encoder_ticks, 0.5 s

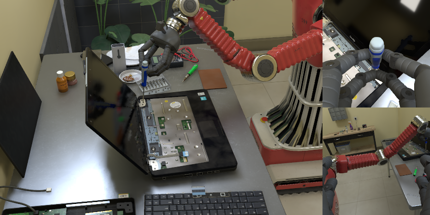R joints 78 36 2 130 116 -76 102, 393 -113 1068, 6 99 -12, 99 -8 -13, 126, tips 18 -74 147, 18 74 147, -18 74 147, -18 -74 147. L joints 92 22 -23 71 -4 -99 136, 815 433 903, 58 54 -61, 74 -67 10, 12, tips 18 14 146, 18 -15 146, -18 -5 145, -18 4 145. Torso joints 149. Camera 861 1524 1582, -6 -80 -60, -100 10 -3
2937,2455,2066,3527,3373,1181,3205,126,18,-74,147,18,74,147,-18,74,147,-18,-74,147,3098,2293,1791,2854,2007,925,3600,12,18,14,146,18,-15,146,-18,-5,145,-18,4,145,149

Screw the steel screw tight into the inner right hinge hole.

2939,2455,2065,3527,3374,1181,3205,126,18,-74,147,18,74,147,-18,74,147,-18,-74,147,3250,2174,1737,2507,1861,895,3869,0,18,-18,127,20,32,111,-18,37,109,-18,-38,109,149
